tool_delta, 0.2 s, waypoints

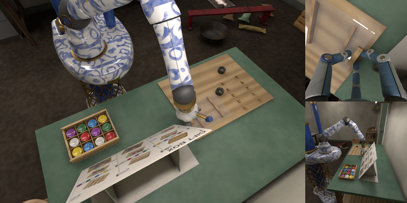R 159 700 342, 24 96 12, -85 27 -46, 27, tips 0 -22 146, 19 11 147, -18 11 147. Base. Camera 1511, 0 85 52, 100 0 0

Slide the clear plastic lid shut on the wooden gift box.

R500500500500500500481t500505500i495497500m505496499 B500500500
